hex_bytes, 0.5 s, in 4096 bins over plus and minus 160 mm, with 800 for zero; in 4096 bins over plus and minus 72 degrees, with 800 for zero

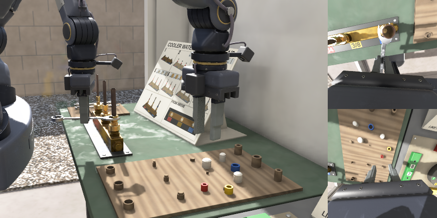R 86 213 644, 0 100 0, 58 0 -82, 36. L -206 259 880, 0 100 -1, 9 -1 -100, 10. Base. Camera 1131, 0 26 97, 100 -1 0

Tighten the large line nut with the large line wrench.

800800800800800800AC580F7567FD7FB804925FFF800800800
